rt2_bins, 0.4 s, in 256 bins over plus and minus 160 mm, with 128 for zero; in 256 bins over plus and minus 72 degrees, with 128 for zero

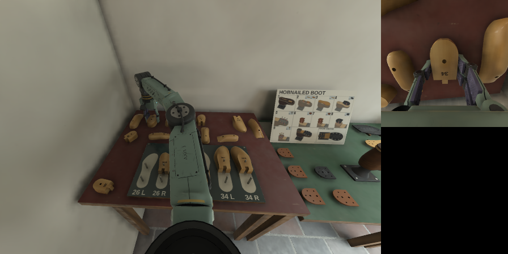R 872 261 862, 0 0 -100, 15 99 0, 51. Base. Camera 240 3 1352, 76 3 -65, 4 -100 0

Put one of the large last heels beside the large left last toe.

0 127 127 151 128 128 128 167 128 128 128
